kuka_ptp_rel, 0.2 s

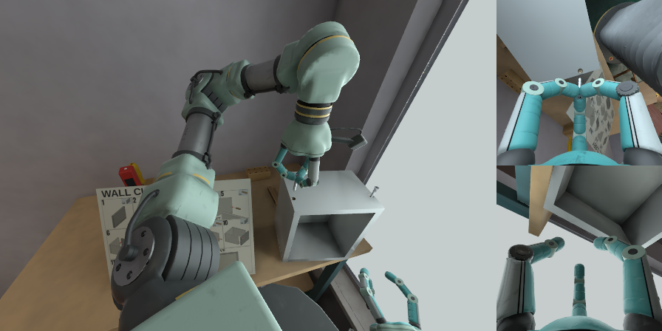R joints 9 25 -46 120 10 -17 23, 444 42 884, 66 75 5, -2 -4 100, 50, tips 0 -33 147, 28 16 147, -28 16 146. L joints 122 57 -85 126 -105 132 -84, 329 260 1120, 1 1 -100, -34 -94 -1, 2, tips 0 9 131, 7 -4 131, -9 -4 131. Torso joints 327. Base. Head 57 36. Camera 72 74 1378, 44 68 -59, 84 -55 0

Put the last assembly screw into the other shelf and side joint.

R: GRIP(49.8)
L: PTP_REL {A1 -0.03, A2 0.04, A3 -0.09, A4 0.01, A5 -0.05, A6 -0.08, A7 -0.03}
L: GRIP(0.0)
